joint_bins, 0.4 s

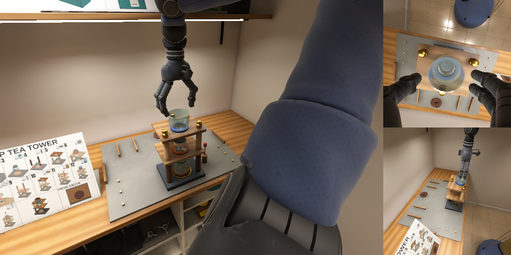R joints 17 133 -12 125 -71 37 57, 432 -609 1191, 0 0 -100, 46 89 0, 98, tips 0 -63 177, 15 57 179, -15 57 179. Torso joints 646. Base. Head -62 32. Camera 94 -88 1484, 40 -75 -53, -88 -47 0

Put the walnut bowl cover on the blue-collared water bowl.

118 135 134 110 126 138 115 179 128 130 128 128 128 128 128 128 128 127 128 128 128 128 128
